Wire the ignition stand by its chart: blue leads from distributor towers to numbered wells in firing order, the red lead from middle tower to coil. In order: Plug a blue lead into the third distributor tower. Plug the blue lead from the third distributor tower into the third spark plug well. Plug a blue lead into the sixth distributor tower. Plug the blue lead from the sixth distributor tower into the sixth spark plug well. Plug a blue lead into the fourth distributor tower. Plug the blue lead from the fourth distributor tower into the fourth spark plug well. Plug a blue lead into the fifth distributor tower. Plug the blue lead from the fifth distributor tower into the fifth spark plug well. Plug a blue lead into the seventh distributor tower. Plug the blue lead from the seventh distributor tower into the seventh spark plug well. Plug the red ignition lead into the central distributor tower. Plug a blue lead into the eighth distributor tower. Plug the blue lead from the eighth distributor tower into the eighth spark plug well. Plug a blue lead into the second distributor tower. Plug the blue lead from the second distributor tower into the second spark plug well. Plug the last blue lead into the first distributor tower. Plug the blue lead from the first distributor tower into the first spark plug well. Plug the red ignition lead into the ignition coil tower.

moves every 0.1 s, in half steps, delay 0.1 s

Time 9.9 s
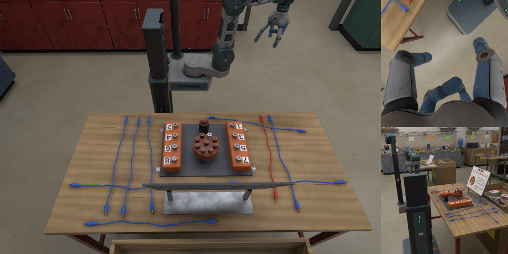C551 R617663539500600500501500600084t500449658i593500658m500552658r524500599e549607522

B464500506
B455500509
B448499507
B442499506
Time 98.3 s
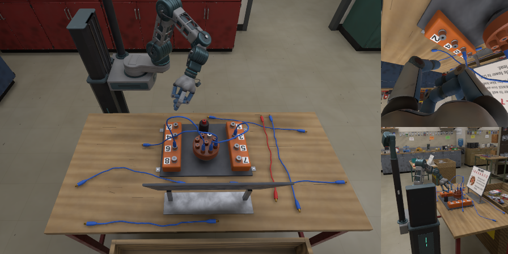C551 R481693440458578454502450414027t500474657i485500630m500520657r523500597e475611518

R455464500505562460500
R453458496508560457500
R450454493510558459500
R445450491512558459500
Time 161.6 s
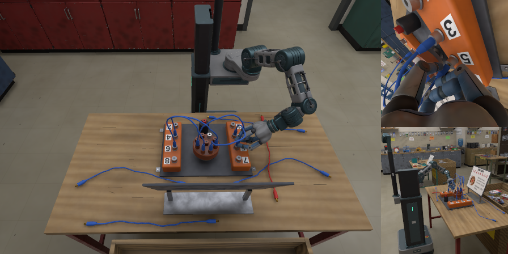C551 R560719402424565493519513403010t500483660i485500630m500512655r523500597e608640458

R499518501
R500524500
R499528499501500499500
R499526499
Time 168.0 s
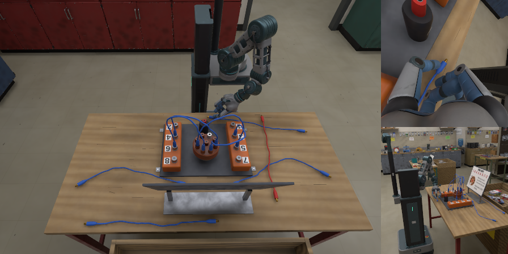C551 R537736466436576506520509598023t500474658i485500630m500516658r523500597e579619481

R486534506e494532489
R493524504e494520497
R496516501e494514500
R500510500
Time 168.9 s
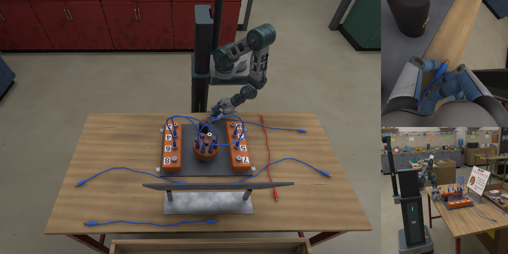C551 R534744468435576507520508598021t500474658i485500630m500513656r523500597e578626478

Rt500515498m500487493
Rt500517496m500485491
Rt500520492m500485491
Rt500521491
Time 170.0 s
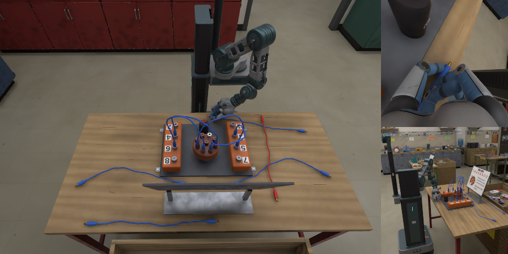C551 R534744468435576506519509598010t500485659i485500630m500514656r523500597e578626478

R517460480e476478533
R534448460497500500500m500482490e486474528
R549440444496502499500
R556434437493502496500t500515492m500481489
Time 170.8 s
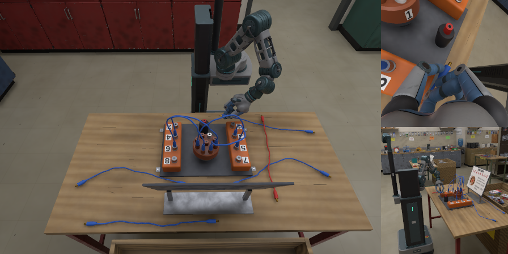C551 R550720448441581499522518596010t500487658i485500630m500516657r523500597e573616489

R530432435466496472500
R516440429460494466500
R498452419457498466500
R500500500500500500500
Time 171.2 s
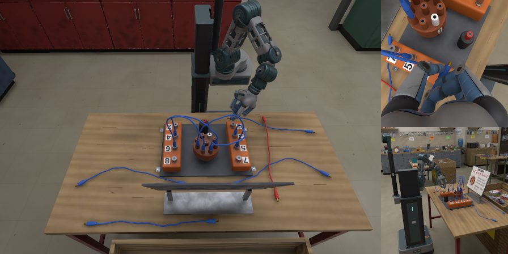C551 R556707433459588475526537589010t500487658i485500630m500516657r523500597e562610499

hold
hold
hold
hold
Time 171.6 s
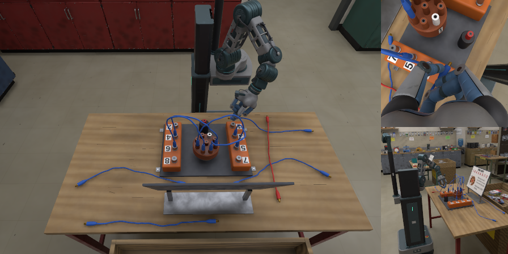C551 R556708435456587479525535590010t500487658i485500630m500516657r523500597e562610499

hold
hold
hold
hold
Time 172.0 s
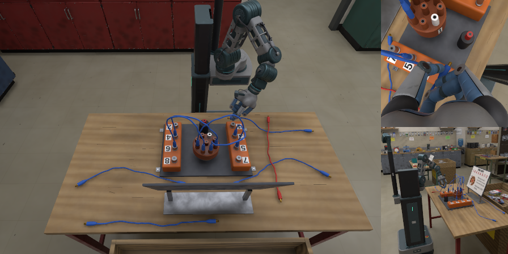C551 R556708435456587479525535590010t500487658i485500630m500516657r523500597e562610499

R500500500
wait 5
R499500499
R497500497499502499500
R494500494499506496500
R491500492497506494500
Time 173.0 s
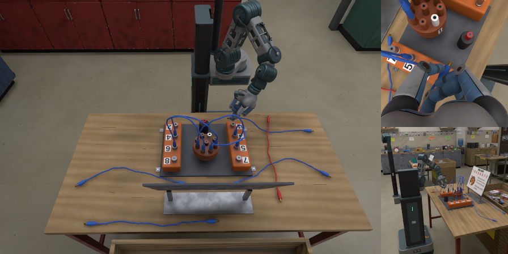C551 R555708435456587479526535590010t500487658i485500630m500516657r523500597e562610499

R490500490497508494500
R489500489496510493500e501494499
R487500487496510490500e503492500
R486500486496510490500e500494503
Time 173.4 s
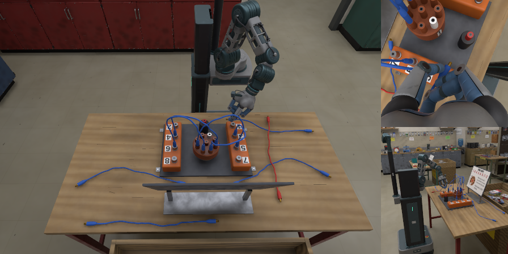C551 R553709433459589479533535588010t500487658i485500630m500516657r523500597e561609499

R481498487493512490500e499496501
R481498487493514490500e499496504
R481496487491516489500e500496506
R479494487490516487500e502496510
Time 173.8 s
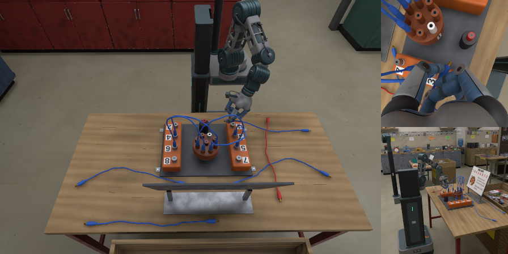C551 R550709431463591479541536584010t500487658i485500630m500516657r523500597e561608499

R477494489490516487500e504496513
R477492489489516486500e506498514
R477490489489518486500e509498517
R476486493486518486500e513498518
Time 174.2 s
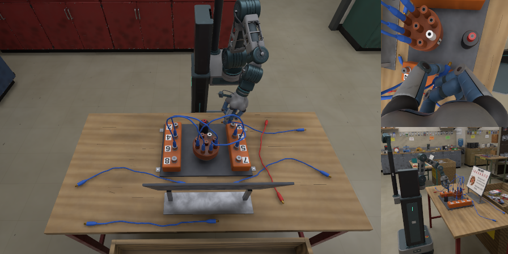C551 R545707427470592476556538574010t500487658i485500630m500516657r523500597e562607502

R476484496486518486500e517496522
R476482496486518486500e520498522
R476482499486518486500e523500522
R475480503484518487500e526500525
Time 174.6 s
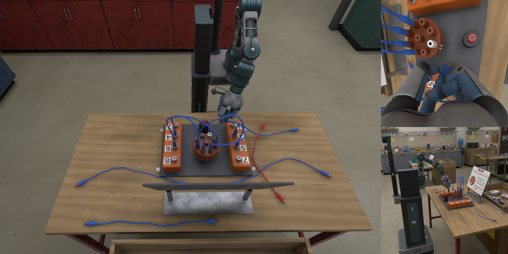C551 R540704426475592471569538562010t500487658i485500630m500516657r523500597e566607506

R475478506483520489500e530498524
R475476506483520489500e531500522
R475474509483518489500e533500521
R476474513483518489500e536502521
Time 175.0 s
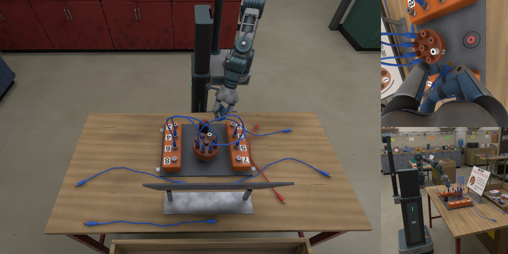C551 R535700427479590463580538547010t500487658i485500630m500516657r523500597e572607510

R479472516483518489500e537502517
R479472519484516490500e538502515
R479472519484516493500e537502514
R480472520486516494500e535502512
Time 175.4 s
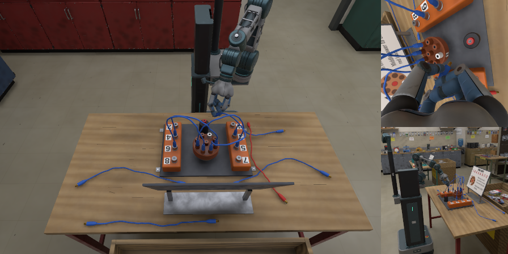C551 R531694430480587454587537532010t500488658i485500630m500516657r523500597e580607514

R483474520486516494500e534502508
R485474521487514493500e534502505
R486476523489514494500e531502505
R487476521489512497500e530502504
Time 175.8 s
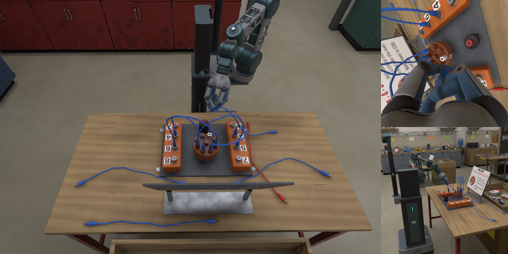C551 R527688434478582448592536518010t500488658i485500630m500516657r523500597e587607516

R489478520491510497500e525502503
R492480517491510497500e521502501
R492484514491510497500e520502500
R494486514493508499500e517500500
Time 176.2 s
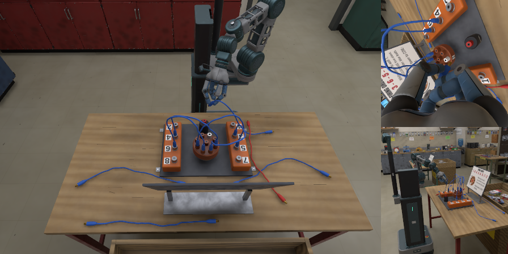C551 R525683438475579444593535508010t500488658i485500630m500517657r523500597e593608517

R494488511496506499500e511502500
R497492509e508500500
R497496506499502499500
hold
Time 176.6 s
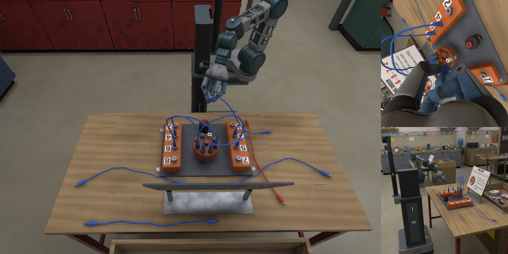C551 R524681441473577442594534502010t500488658i485500630m500517657r523500597e596608517

hold
hold
hold
hold
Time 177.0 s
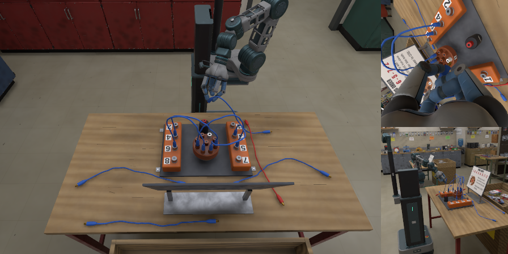C551 R524681441474577442594534502010t500488658i485500630m500517657r523500597e596608517

hold
hold
hold
hold
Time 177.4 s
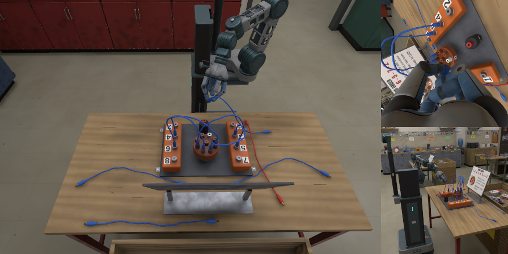C551 R524681441473577442594534502010t500488658i485500630m500517657r523500597e596608517

hold
hold
hold
hold
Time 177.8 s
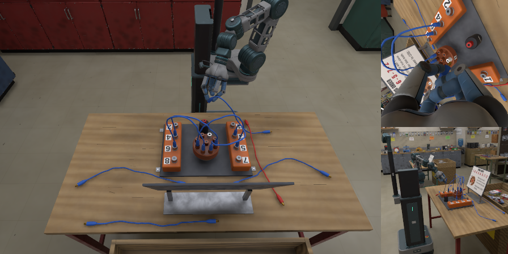C551 R524681441473577442594534502010t500488658i485500630m500517657r523500597e596608517

R500498500
hold
hold
hold
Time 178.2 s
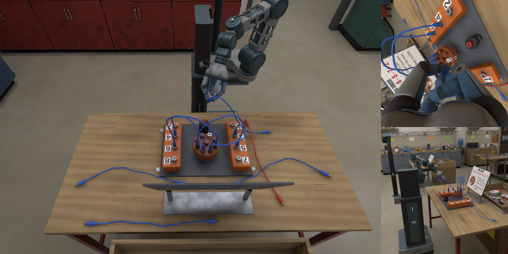C551 R524680441473577442594534502010t500488658i485500630m500517657r523500597e596608517

hold
hold
hold
hold
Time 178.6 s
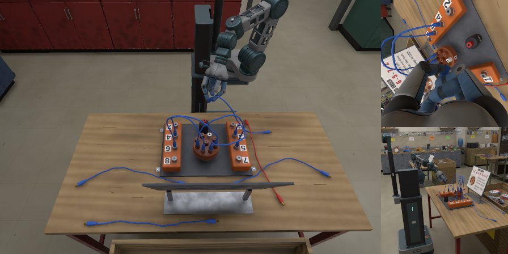C551 R524680441473577442594534502010t500488658i485500630m500517657r523500597e596608517

hold
hold
hold
hold
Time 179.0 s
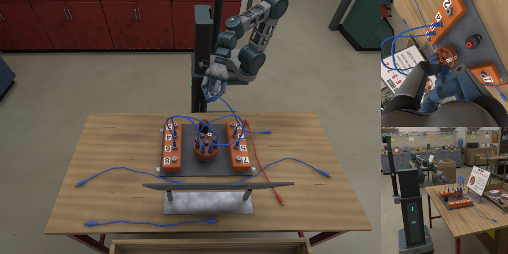C551 R524680441473577442594534502010t500488658i485500630m500517657r523500597e596608517

hold
hold
hold
hold
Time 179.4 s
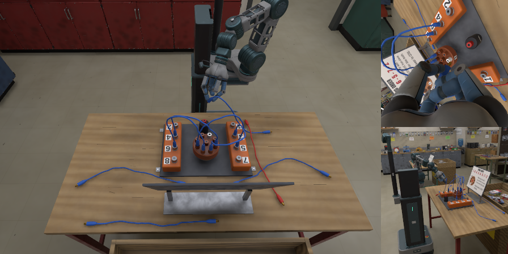C551 R524680441473577442594534502009t500488658i485500630m500517657r523500597e596608517

hold
hold
hold
hold
hold
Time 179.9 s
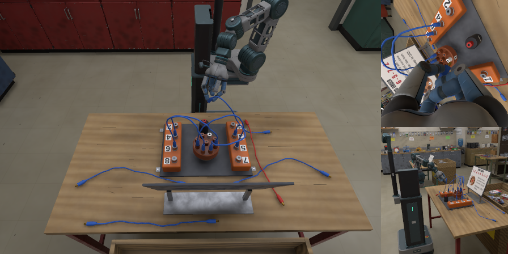C551 R524680441473577442594534502009t500488658i485500630m500517657r523500597e596608517

hold
hold
hold
hold
hold
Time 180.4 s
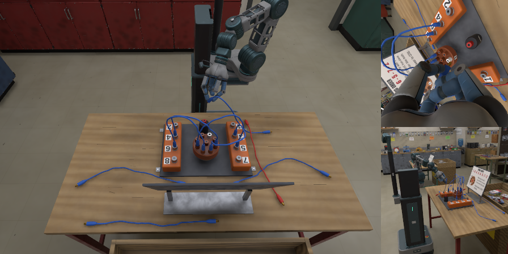C551 R524680441473577442594534502009t500488658i485500630m500517657r523500597e596608517

hold
hold
hold
hold
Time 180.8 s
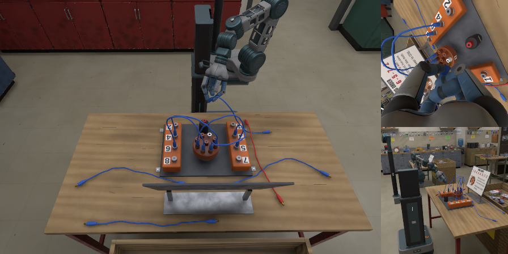C551 R524680441473577442594534502009t500488658i485500630m500517657r523500597e596608517

hold
hold
hold
hold
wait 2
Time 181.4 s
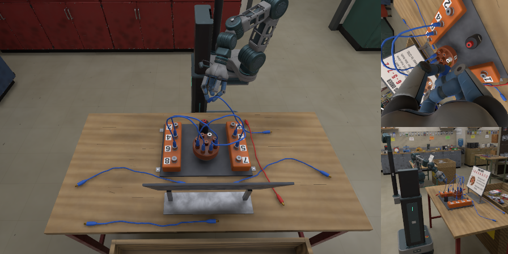C551 R524680441473577442594534502009t500488657i485500630m500517657r523500597e596608517

hold
hold
hold
hold
hold
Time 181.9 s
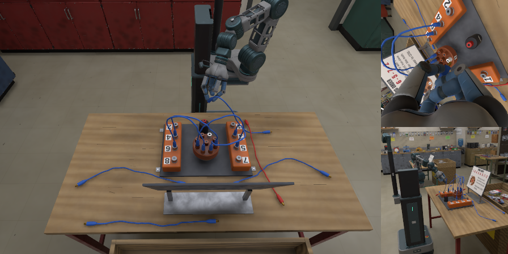C551 R524680441473577442594534502009t500488657i485500630m500517657r523500597e596608517

hold
hold
hold
hold
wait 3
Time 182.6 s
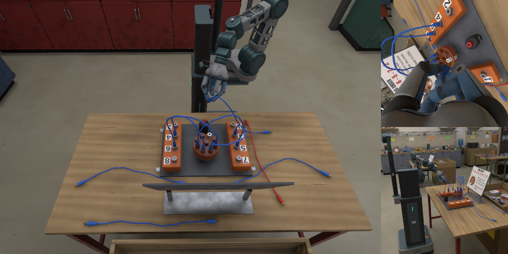C551 R524680441474577442594534502009t500488657i485500630m500517657r523500597e596608517

hold
hold
hold
hold
hold
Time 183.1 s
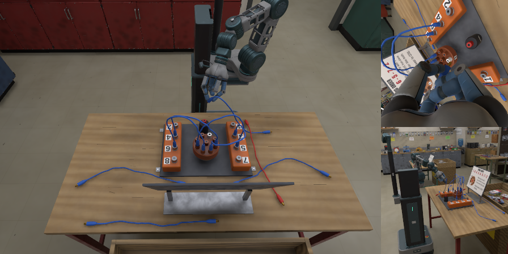C551 R524680441473577442594534502009t500488657i485500630m500517657r523500597e596608517

hold
hold
hold
hold
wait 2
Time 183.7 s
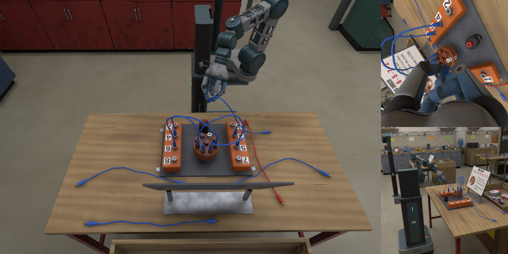C551 R524680441474577442594534502009t500488657i485500630m500517657r523500597e596608517

hold
hold
hold
hold
R518484504
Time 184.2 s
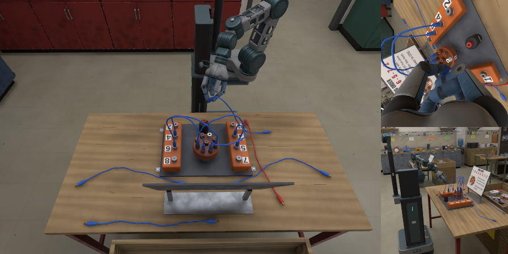C551 R524680441473577442594534502009t500488657i485500630m500517657r523500597e596608517

R538464507
R552442509
R558428509
R560418511
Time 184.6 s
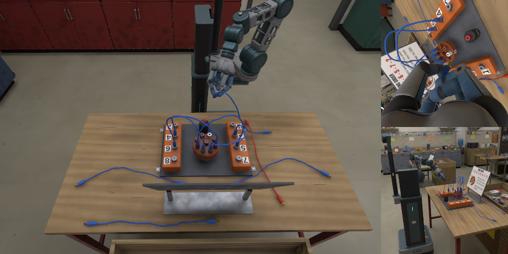C551 R532672442473577442594534501009t500488657i485500630m500517657r523500597e603610521

R560410511
R555406509
R550404507
R544402507
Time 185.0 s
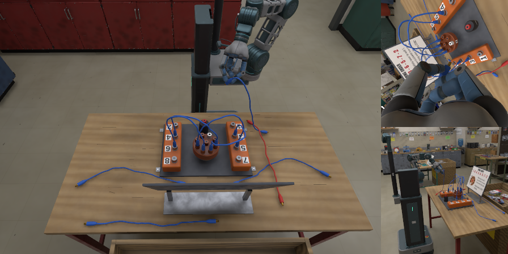C551 R542655444473577442594534501009t500488657i485500630m500517657r523500597e613613528

R538402507
R531412505
R524426504
R518442501
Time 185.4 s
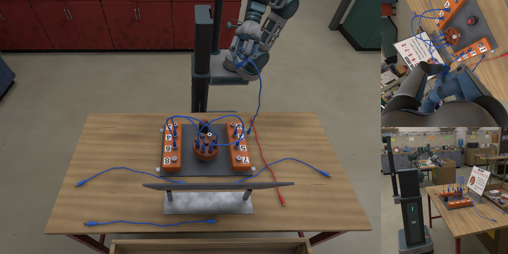C551 R551633446472577442594535501009t500488657i485500630m500517657r523500597e613612526

R513456501
R506476500
hold
hold
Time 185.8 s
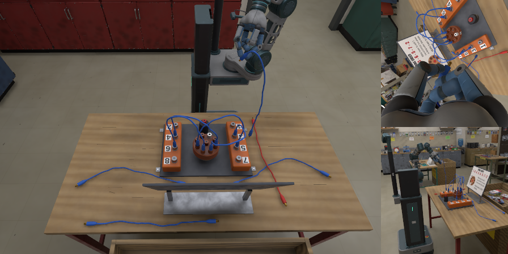C551 R554625446473577442594534501009t500488657i485500630m500517657r523500597e607609521

hold
hold
hold
hold
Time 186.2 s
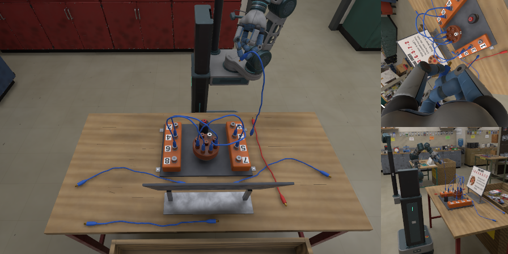C551 R554625446473577442594534502009t500488657i485500630m500517657r523500597e607608521

hold
hold
hold
hold
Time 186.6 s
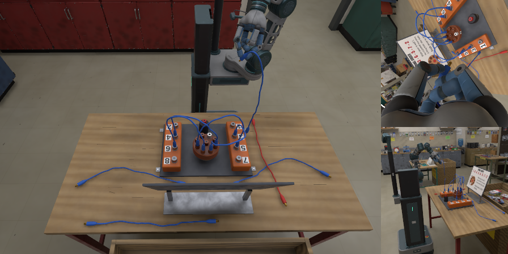C551 R554625446473577442594534502009t500488657i485500630m500517657r523500597e607608520

hold
hold
hold
hold
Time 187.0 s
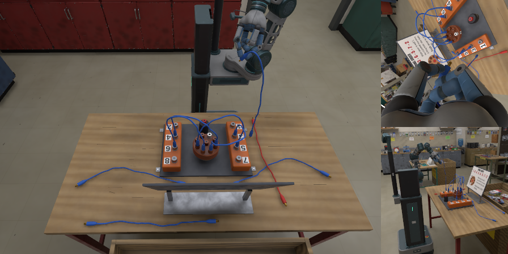C551 R554625446473577442594534502009t500488657i485500630m500517657r523500597e607608520

hold
hold
hold
hold
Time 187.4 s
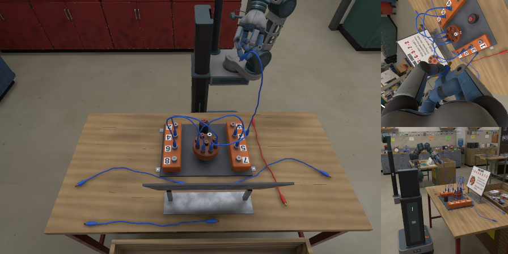C551 R554625446473577442594534502009t500488657i485500630m500517657r523500597e607608520

hold
hold
hold
hold
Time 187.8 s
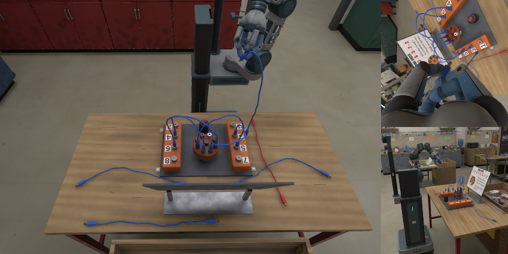C551 R554625446473577442594534502009t500488657i485500630m500517657r523500597e607608520

hold
hold
hold
hold
